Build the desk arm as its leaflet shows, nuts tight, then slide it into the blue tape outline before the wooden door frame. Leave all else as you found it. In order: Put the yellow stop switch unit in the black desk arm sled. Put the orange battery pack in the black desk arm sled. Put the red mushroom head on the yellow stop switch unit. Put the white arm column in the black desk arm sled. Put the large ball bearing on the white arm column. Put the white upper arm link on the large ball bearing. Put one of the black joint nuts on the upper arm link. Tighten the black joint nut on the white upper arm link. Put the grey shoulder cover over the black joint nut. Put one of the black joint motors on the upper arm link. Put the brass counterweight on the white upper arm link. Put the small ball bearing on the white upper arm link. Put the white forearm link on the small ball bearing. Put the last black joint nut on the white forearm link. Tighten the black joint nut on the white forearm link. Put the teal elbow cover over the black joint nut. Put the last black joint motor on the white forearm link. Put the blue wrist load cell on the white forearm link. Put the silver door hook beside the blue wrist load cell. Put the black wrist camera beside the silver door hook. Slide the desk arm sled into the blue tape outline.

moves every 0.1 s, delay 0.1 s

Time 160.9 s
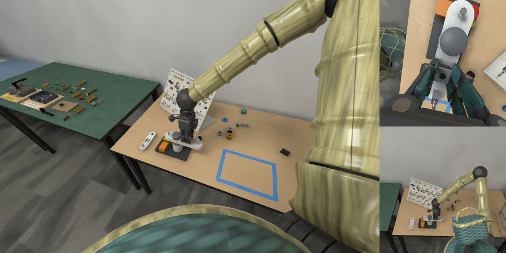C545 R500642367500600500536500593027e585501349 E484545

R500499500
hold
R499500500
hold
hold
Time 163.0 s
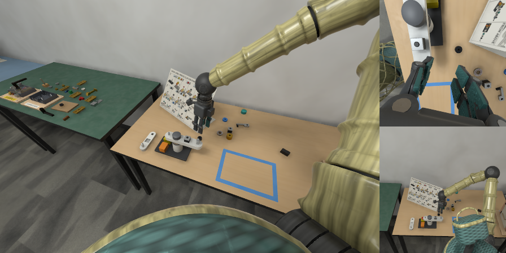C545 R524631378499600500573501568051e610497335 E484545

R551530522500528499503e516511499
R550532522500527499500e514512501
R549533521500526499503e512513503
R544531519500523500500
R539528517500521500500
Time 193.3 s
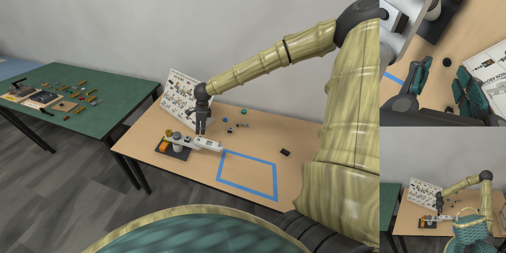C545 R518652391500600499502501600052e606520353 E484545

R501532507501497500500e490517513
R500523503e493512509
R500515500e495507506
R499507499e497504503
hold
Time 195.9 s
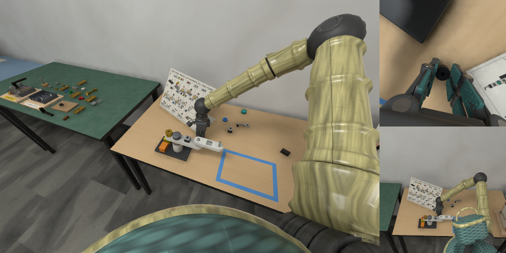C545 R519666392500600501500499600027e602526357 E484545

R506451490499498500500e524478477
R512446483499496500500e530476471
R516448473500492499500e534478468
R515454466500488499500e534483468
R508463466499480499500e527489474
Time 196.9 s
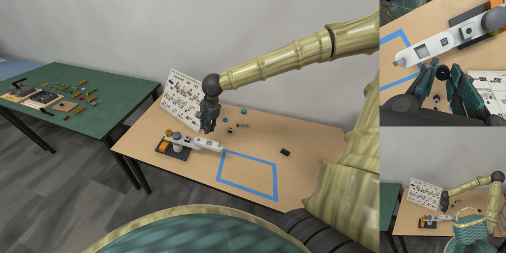C545 R523627370500600500439500579027e625513337 E484545

R489494487500467500500e499503503
R487494489500468500500e496502505
R487496490500471500500e494502506
R488498491500475500500e494502506
R488502493500479500500e493503507
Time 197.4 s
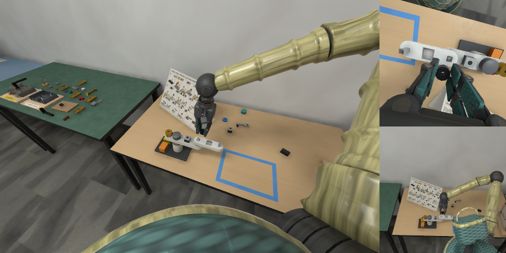C545 R517625364500600500405500532027e623514340 E484545

R490506494500482500500e492504508
R493509496500488500500e494505507
R497511498500495500500
R499508499
hold
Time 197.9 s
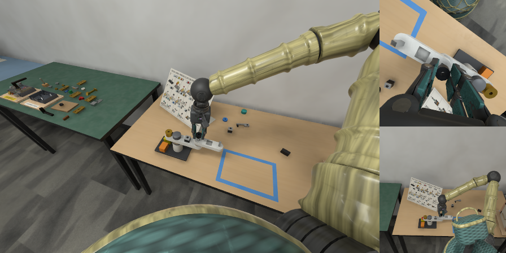C545 R514629362500600500400500509027e619516343 E484545

hold
hold
R500500500
R500502500
R500504500
R499505499
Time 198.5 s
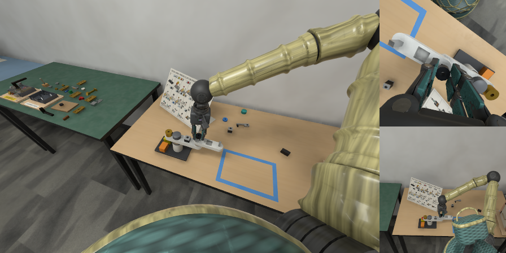C545 R514630362500600500400500509027e619516343 E484545

R499505499
R500505500
R500505500
R500504500
R500503500
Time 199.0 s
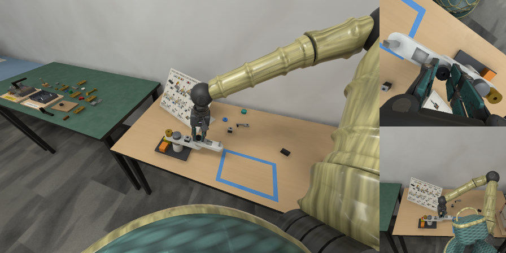C545 R514633362500600500400500509027e618517344 E484545

hold
R499500500
hold
hold
R500500500
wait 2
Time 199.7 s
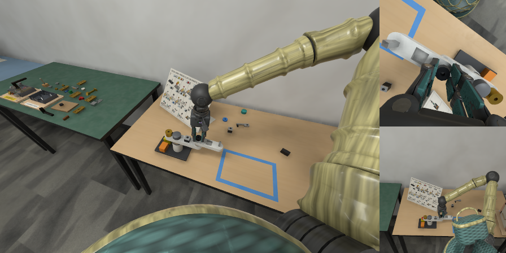C545 R514633362500600500400500509027e619517344 E484545

R499500499500514500500
R499500499500530500500
R499500500499541500500e493490498
R499500500499547500500
R500500500500549501500e492488497
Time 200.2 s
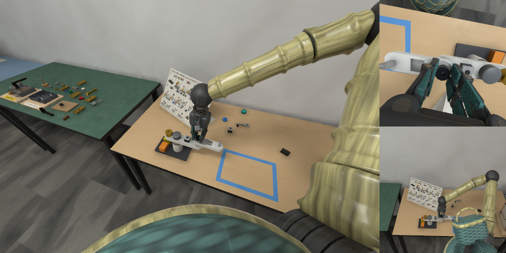C545 R514633362500600500422500562027e615512343 E484545

R500500500500550500500
R500500500500551500500e489486496
R499500499500552500500
R499500499500552500500e486483495
R499500500500552500500
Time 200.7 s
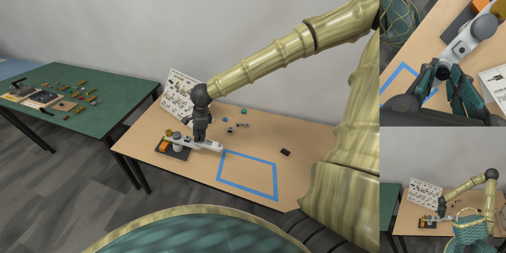C545 R514633362500600500508500600027e609504341 E484545

R500500500500553500500e483481495
R500500500500553500500
R500500500500553500500e478478493
R499500499500554500500
R499500499500555500500e472476490
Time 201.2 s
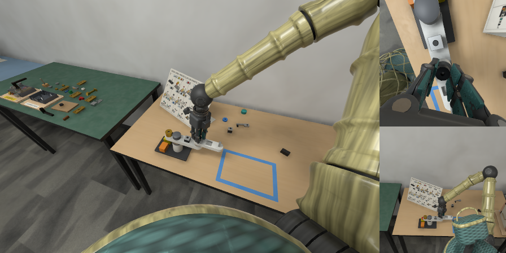C545 R514633362500600500589500546027e598493337 E484545

R499500500500555500500
R500501500499555500500
R500501500499556500500e463475488
R499501499500556500500e461477487
R499501499500555500500
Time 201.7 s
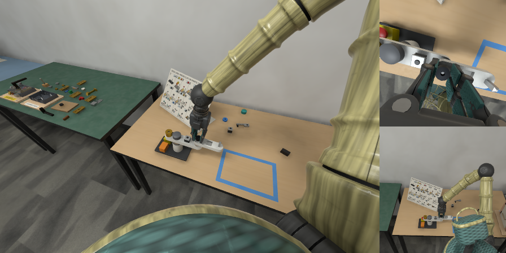C545 R514633362500600500583500444027e580479330 E484545

R499501500499555500500
R499501500499555500500e455482485
R499501500500555499500e456485486
R500501499500555499500
R500501499500552500500
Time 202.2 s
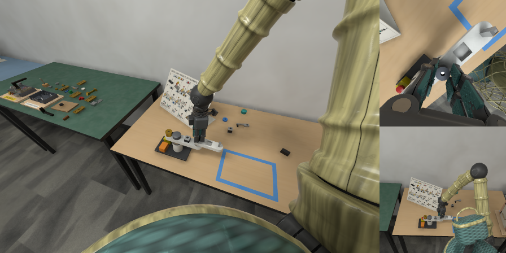C545 R514633362500600500493500400027e557469321 E484545

R500501499500544500500e452491484
R500501500500531500514e456494486
R499501500500516499507
hold
hold
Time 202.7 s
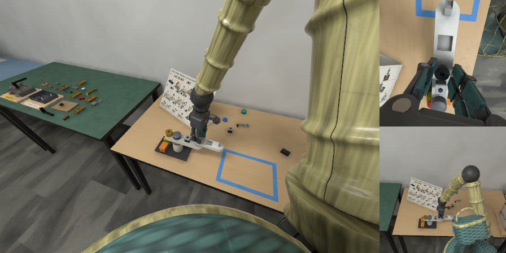C545 R514633362500600500446500416034e541467316 E484545

R501500499500494500500e500500500
R500500499500481500500e503501501
R499500500500466500500
R500500500500453500500
R501500500500446500500e536506513
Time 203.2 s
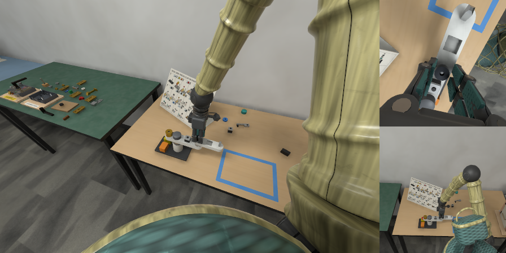C545 R514633362500600500491500400034e547467318 E484545

R500500500500443499500e540509515
R499500500500442499500
R499500500500443500500e544514516
R500499500500444500500e546517516
R501500500501443500500
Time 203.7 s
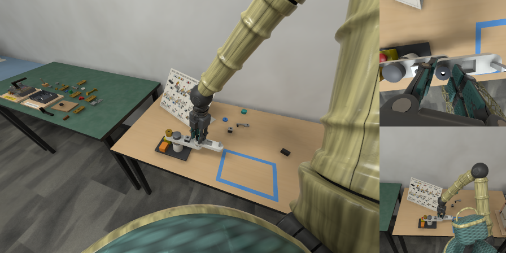C545 R514633362500600500585500447034e570474326 E484545

R500500500501443500500e545523517
R499500500500443500500
R500500500500443499500e541527515
R500500500500443499500
R499500499500444500500e533526512
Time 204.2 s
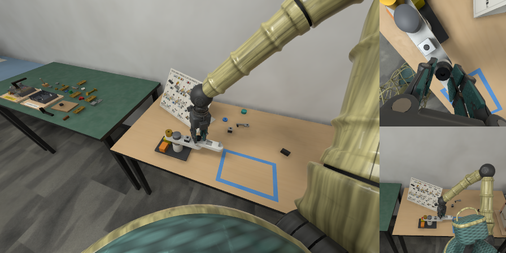C545 R514633362500600500586500551034e592488335 E484545

R499499500501444500500e531526511
R500500500501446500500
R500500500500447500500e522522508
R499500499500448499500e520522508
R499500500501448499500
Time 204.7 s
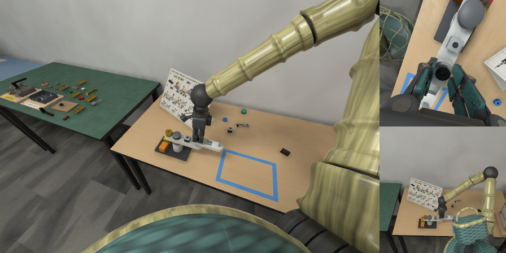C545 R514633362500600500500500600034e606501340 E484545

R500500500500448500500e516519506
R500500499500448500500
R500501500501448500500e513518505
R499500500501448499500
R500500500500448499500e511516504
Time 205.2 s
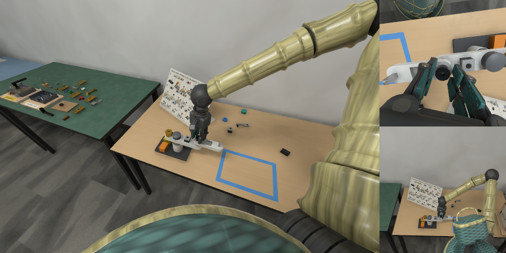C545 R514633362500600500416500554034e613510343 E484545

R499499500500452500500
R500500499500459500500e509513503
R500500499500471500486
R500500500500486500500
hold
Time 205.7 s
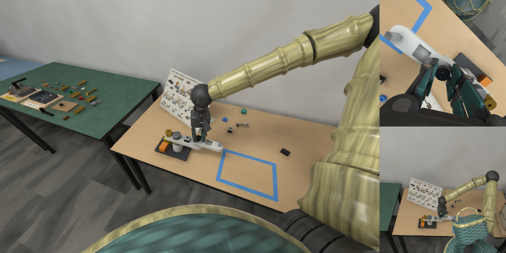C545 R514633362500600500400500492027e617516344 E484545

hold
R499500500500500500492
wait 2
R499500500500515500500
R499500500500531500500e495493499
R499500500500542500500
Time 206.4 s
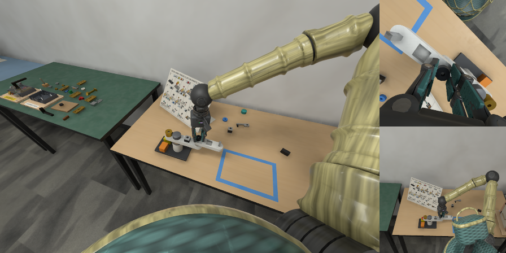C545 R514633362500600500400500507026e616514344 E484545

R500500500500548501500e492487496
R499500500500551500500
R499500499500552500500e489485496
R499500500500552500500
R500500500500552501500e487483494
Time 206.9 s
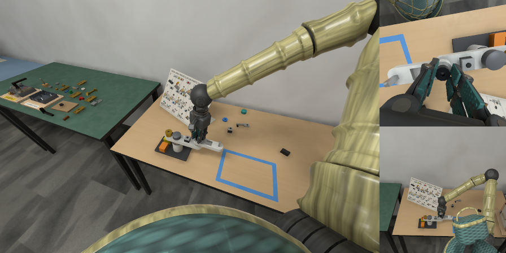C545 R514633362500600500447500585026e610506342 E484545

R500500500500552500500e485482495
R500500499500553500500
R500500499500553500500e481479493
R499500499500553500500
R500500500499554500500e475477492
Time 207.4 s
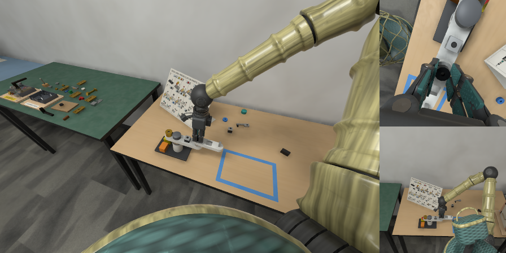C545 R514633362499600500543500590026e601495338 E484545

R500500500499554500500e473477491
R500500499500554500500e469476489
R499501499500556500500
R499501499499557500500e460475487
R499501499499557500500
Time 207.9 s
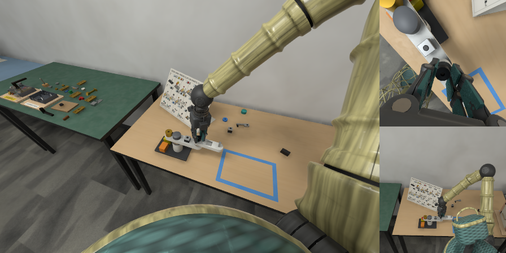C545 R514633362499600500600501507026e583481331 E484545

R500501500499557500500e456477486
R499501500499557500500e456481486
R499501500499557499500
R499501499499557499500e453485485
R499501499500557500500
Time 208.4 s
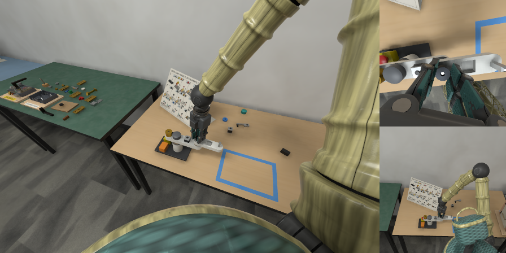C545 R514633362500600500552500415026e559470323 E484545

R500501500500558500500e457490486
R499501500499556500500
R499501500500547499500
R499501500500536499514e465497489
R499501500500520500507
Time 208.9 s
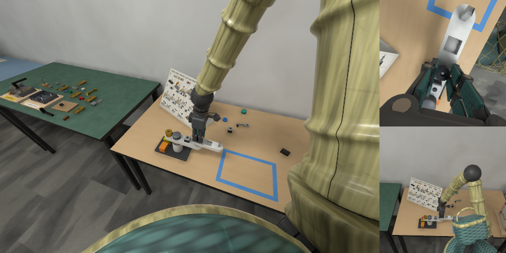C545 R514633362500600500457500410026e540467316 E484545

hold
hold
R500500499500497499500
R500500499500485499500
R500500500500471500500
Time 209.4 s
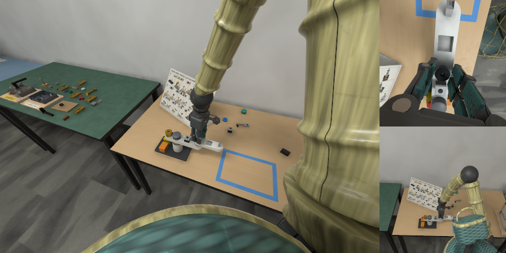C545 R514634362500600500451500413034e539467316 E484545

R500500500500457500500
R500500500500447500500
R499500500500444500500e540508514
R499500500500443500500
R501500500501443500500e544512515
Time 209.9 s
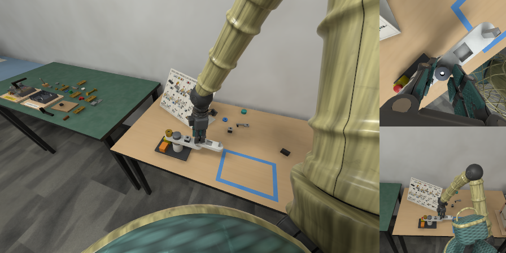C545 R514633362500600500539500408034e557470322 E484545

R500499500501443500500
R499499499500443500500e545518517
R499500500500444499500e546522517
R500500501501444499500
R500500500500443500500e542526515
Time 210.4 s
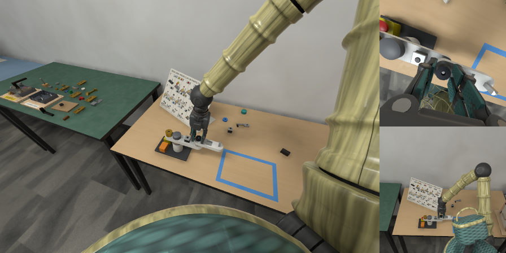C545 R514633362500600500600500492034e581480331 E484545

R499500499500443500500e542528516
R500500500500444500500
R500500500500445500500e531525511
R499500499501445500500e528525510
R500500499501446499500e524523509
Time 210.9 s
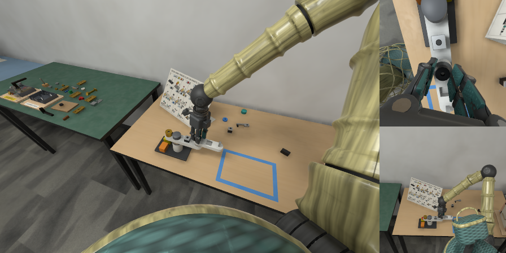C545 R514633362500600500554500584034e601495338 E484545

R500500500500448499500
R499500500500448500500e518521507
R499500500500448500500
R500500500501448500500e515519506
R500500500501449500500
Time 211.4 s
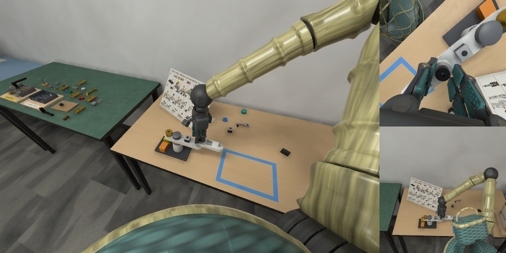C545 R514633362500600500457500590034e610506342 E484545

R500500500500448499500e512517505
R499500499500448499500
R500500500500450500500e511515503
R500499500500456500500
R500500499501466500486e506510502
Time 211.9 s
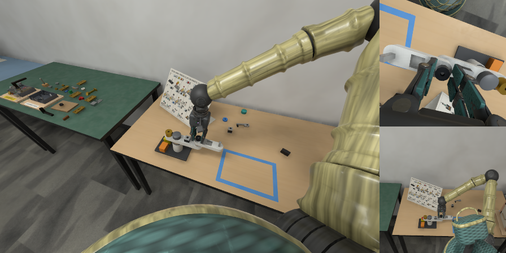C545 R514633362500600499401500516034e616514344 E484545

R499500500501482500500
R499500500500495500500
hold
hold
R500500500500500500492
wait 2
R499500499500515500500
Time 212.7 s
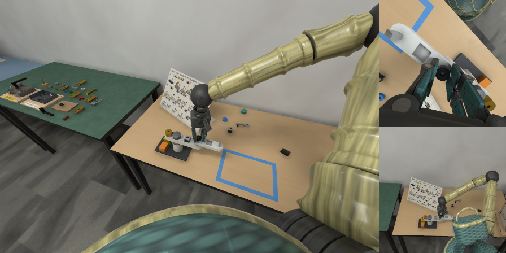C545 R514633362500600500400500492026e617515344 E484545

R499500499500530500500e495493499
R499500500499541500500
R499500500499549501500e491487497
R499500500500552500500
R499500500500552500500e489485496
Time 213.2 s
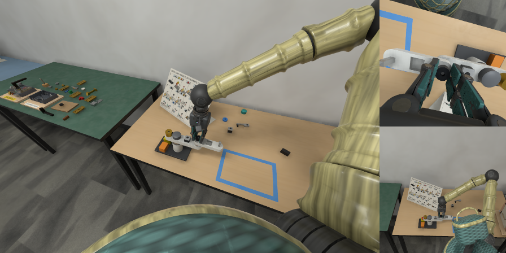C545 R514634362500600500418500558026e612509343 E484545

R499500500500552500500
R500500500500552501500e487483494
R500500500500552500500
R499500499500552500500e482481494
R499500499500552500500
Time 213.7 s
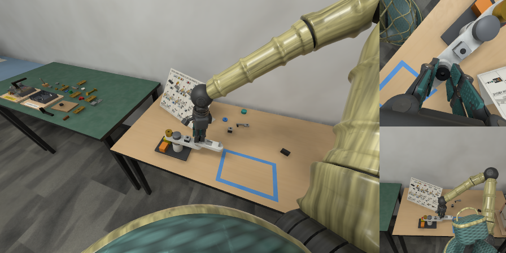C545 R514633362500600500504500600026e604499339 E484545

R500501500500553500500e478479493
R500501500500554500500
R499501500500555500500e471476491
R499500499499555500500
R499501499499556500500e463474488
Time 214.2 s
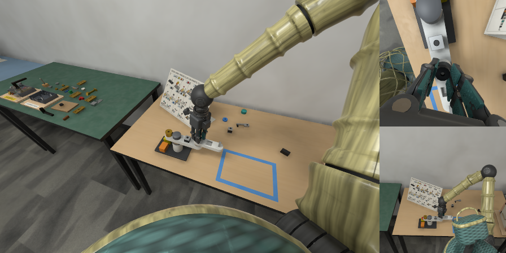C545 R514634362499600500588500548026e591487334 E484545

R499501500499556499500
R499501499499557499500e456476486
R499501500500557500500
R500501500500557500500e453480485
R499501500499557499500
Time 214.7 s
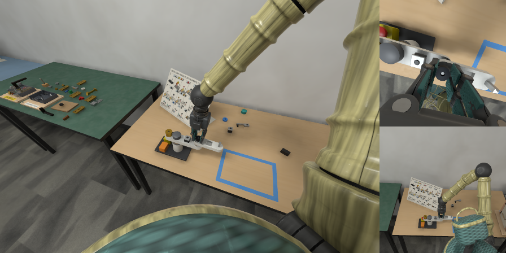C545 R514633362499600500583501445026e568473326 E484545

R499501500499557500500e454486485
R499501499500557500500e456489485
R500501499500557499500
R500501500500556500500
R499501500500547500500e468497490
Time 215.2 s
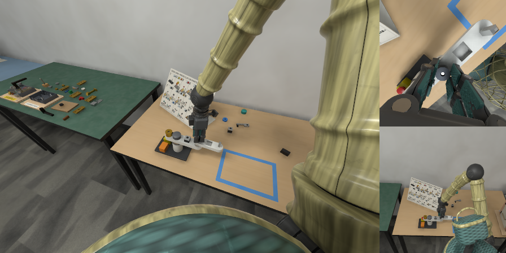C545 R514634362500600500489500401026e545467318 E484545

R500502500500536499515
R500502500500520500507
R499501500500506500500e490500497
hold
R500499499500497499500
